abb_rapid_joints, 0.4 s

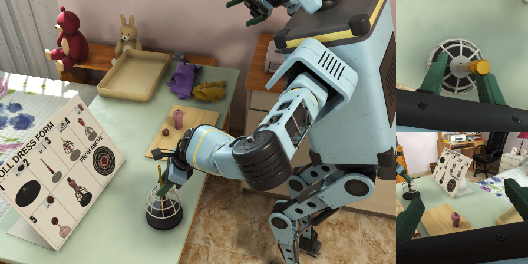R joints 40 67 -12 132 -62 29 -54, 440 -181 398, 43 90 -7, 88 -40 26, 110. L joints 53 100 -63 130 37 -51 -94, 376 500 140, 47 24 -85, 46 -89 0, 39. Torso joints 431. Base. Camera -107 1126 1040, 37 -66 -66, -88 -48 -2
T_ROB_R: MoveAbsJ [40.0,66.7,-11.9,131.8,-62.2,29.3,-54.4], vmax, fine, tool0;
T_ROB_R: g_MoveTo 110.0;
T_ROB_L: MoveAbsJ [53.3,100.0,-62.6,130.4,36.7,-51.2,-93.8], vmax, fine, tool0;
T_ROB_L: g_MoveTo 38.8;
Set_torso [430.9];
Set_base [0.0,0.0,0.0];

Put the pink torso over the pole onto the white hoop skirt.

T_ROB_R: MoveAbsJ [40.0,66.7,-11.8,131.8,-62.2,29.3,-54.4], vmax, fine, tool0;
T_ROB_L: MoveAbsJ [53.7,101.9,-61.7,132.1,38.5,-51.4,-94.2], vmax, fine, tool0;
T_ROB_L: g_MoveTo 80.0;
Set_base [-0.2,0.1,0.0];
